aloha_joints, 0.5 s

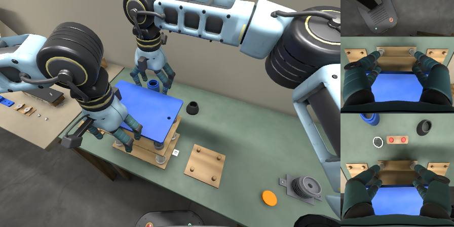R joints 105 4 -96 68 -74 91 -1, 498 36 211, 0 0 -100, -43 -90 0, 70, tips 19 -43 131, 19 43 131, -19 44 131, -19 -43 131. L joints 104 48 -86 133 -73 94 150, 317 122 211, 0 1 -100, 44 90 1, 70, tips 19 43 131, 19 -43 131, -19 -44 131, -19 43 131. Torso joints 703. Base. Camera 126 -2 555, 60 -2 -80, -4 -100 0
[1.821, 0.834, -1.507, 2.321, -1.278, 1.644, 2.622, 0.62, 0.019, 0.043, 0.131, 0.019, -0.043, 0.131, -0.019, -0.044, 0.131, -0.019, 0.043, 0.131, 1.835, 0.061, -1.683, 1.186, -1.296, 1.583, -0.012, 0.62, 0.019, -0.043, 0.131, 0.019, 0.043, 0.131, -0.019, 0.044, 0.131, -0.019, -0.043, 0.131, 0.703, 0.000, 0.000, 0.000]

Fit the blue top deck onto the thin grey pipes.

[1.811, 0.838, -1.510, 2.313, -1.289, 1.635, 2.608, 0.62, 0.019, 0.043, 0.131, 0.019, -0.043, 0.131, -0.019, -0.040, 0.131, -0.019, 0.045, 0.131, 1.831, 0.059, -1.684, 1.186, -1.297, 1.578, -0.012, 0.63, 0.019, -0.043, 0.131, 0.019, 0.043, 0.131, -0.019, 0.041, 0.131, -0.019, -0.044, 0.131, 0.703, 0.000, 0.000, 0.000]
